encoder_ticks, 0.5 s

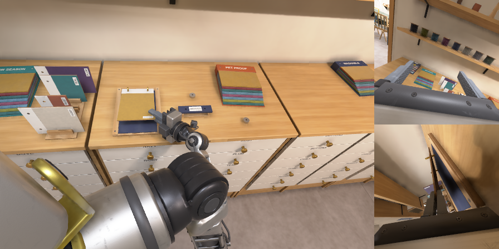R joints -21 6 30 129 -108 50 48, 409 -298 62, 94 32 -16, -19 8 -98, 4. L joints 53 72 19 143 -103 84 51, 342 273 450, 97 -22 -7, -21 -97 14, 110. Torso joints 456. Base. Camera -37 -111 622, 49 -39 -78, -51 -86 11
1808,2118,2391,3517,814,2612,2597,4,2646,2868,2260,3676,879,3001,2632,110,456,0,0,2048

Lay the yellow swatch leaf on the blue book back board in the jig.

1807,2117,2389,3507,818,2611,2592,0,2645,2868,2261,3676,880,3001,2632,110,456,0,0,2048
